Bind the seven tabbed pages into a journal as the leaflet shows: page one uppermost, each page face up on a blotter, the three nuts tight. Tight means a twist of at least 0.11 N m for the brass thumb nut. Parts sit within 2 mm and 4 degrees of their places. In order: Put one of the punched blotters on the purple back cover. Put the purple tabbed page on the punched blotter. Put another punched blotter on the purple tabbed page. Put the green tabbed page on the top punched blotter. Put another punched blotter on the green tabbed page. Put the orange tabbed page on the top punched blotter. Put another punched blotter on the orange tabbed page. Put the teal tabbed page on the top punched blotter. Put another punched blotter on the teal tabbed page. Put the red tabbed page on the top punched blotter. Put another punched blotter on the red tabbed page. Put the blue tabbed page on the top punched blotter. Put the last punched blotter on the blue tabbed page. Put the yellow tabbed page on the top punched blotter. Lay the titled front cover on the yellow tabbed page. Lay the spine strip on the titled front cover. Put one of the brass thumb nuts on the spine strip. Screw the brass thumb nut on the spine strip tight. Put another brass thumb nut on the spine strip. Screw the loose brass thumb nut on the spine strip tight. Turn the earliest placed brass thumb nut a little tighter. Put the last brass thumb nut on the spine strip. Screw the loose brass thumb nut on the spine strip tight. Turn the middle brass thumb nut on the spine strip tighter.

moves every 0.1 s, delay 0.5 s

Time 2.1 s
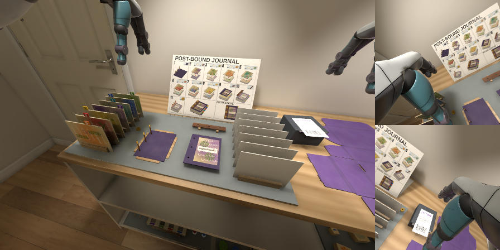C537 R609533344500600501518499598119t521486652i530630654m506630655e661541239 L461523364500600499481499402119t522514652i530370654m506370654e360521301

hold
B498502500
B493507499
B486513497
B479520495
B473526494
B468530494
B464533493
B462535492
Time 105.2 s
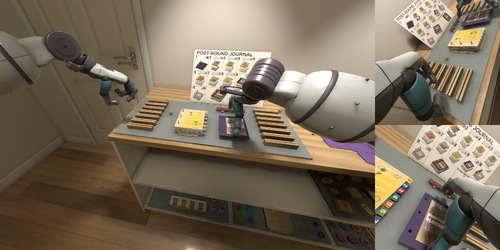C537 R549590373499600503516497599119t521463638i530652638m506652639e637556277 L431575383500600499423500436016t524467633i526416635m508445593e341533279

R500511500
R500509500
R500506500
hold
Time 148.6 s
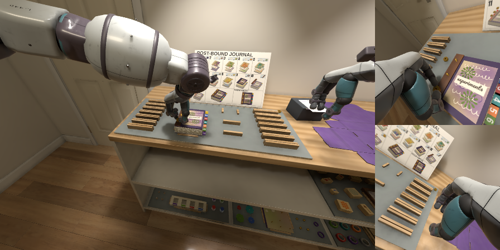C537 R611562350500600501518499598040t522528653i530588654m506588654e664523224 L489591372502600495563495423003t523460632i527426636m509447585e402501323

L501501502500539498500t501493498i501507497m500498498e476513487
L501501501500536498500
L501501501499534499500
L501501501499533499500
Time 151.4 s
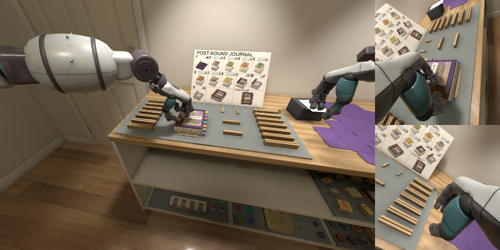C537 R611561350500600501518499598040t522528653i530588654m506588654e664523224 L490589372495600497415494448010t524464633i526423635m509445581e369520309

L500500499501454501500m500500501
L500500499500450501500e538489523
L500500498500446501500e547489526
L500501498500442502500
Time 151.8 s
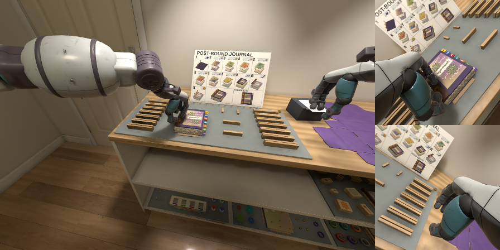C537 R611562350500600501518499598040t522528653i530588654m506588654e664523224 L490590373498600495454495411011t524464633i526420635m509446591e370521310

L500502498499440502500e556498527
L501503497499439502500e558487522
L502504497499438503500e560465514
L502501498499449503500e550463507
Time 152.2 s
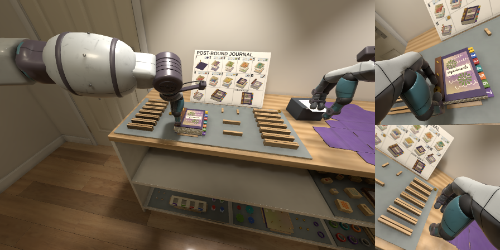C537 R611562350500600501518499598040t522528653i530588654m506588654e664523224 L490590372502600494521494402011t524464633i526420635m509446593e380518317

L501498499499473502500
L499499499499492502500e512493501
hold
hold
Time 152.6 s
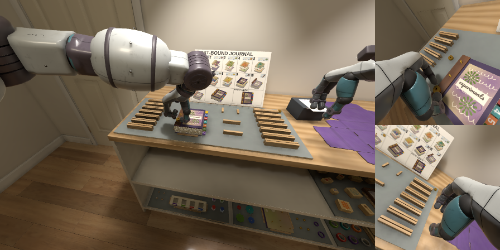C537 R611561350500600501518500598040t522528653i530588654m506588654e664523224 L490590371506600497588493453011t524464633i526420635m509446593e400515326

L501500500t500497500i500503500
Lt500495500i500505500
Lt500496500
Lt500497500i501505500
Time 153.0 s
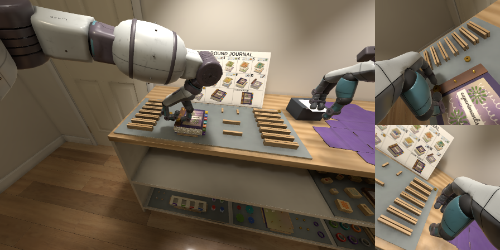C537 R611562350500600501518499598040t522528653i530588654m506588654e664523224 L490591371505600499599495486011t524464633i526420635m509446593e413505328

Lt500503500i501505500
Lt500502500i500501500
Lt500499498i500502498m500500499
Lt501494497i501503497m500500496
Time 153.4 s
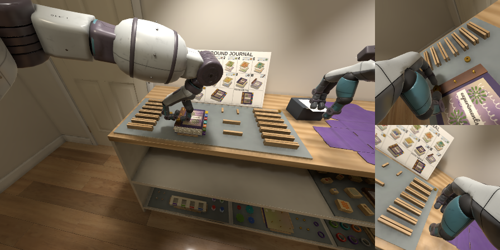C537 R611561350500600501518499598040t522528653i530588654m506588654e664523224 L490590371504600499599496486006t524461633i526423635m509446593e413505328

Lt501493497i501506497
Li501505498m500500496
L500500500500511500500i501506498m500500496
L500500502500534499500t500494499m500500496e480494492
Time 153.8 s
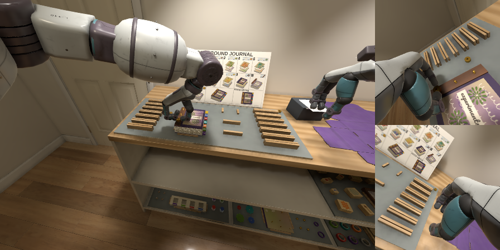C537 R611561350500600501518499598040t522528653i530588654m506588654e664523224 L490590371504600499599496486006t524463633i527426636m509446593e413505328

L499500502500553499500m500500496
L499500503501561500500i501507497m500500496e455496482
L500501503501561500500i501508497m500500496
L501501503500560499500e448507477
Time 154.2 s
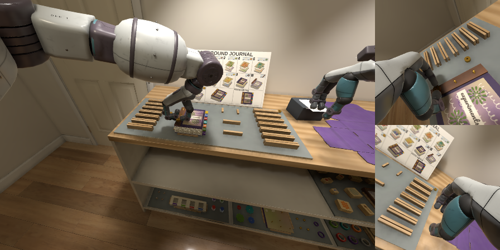C537 R611561350500600501518499598040t522528653i530588654m506588654e664523224 L490590371504600498599496485004t524460632i527426635m509446588e413505328

L501501503500557499500t502494498m500499497
L501501502501553499500e454513477
L501501502500549498500
L502501502500544498500e470512483
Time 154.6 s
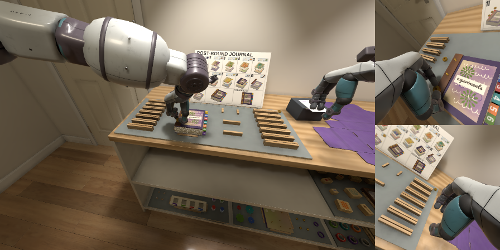C537 R611562350500600501518499598040t522528653i530588654m506588654e664523224 L490591372502600495562495421003t523460633i527426635m509446583e401504323

L502501501500538498500
L502501501500535499500
L502501501499535499500
L502501500499534499500e493511498
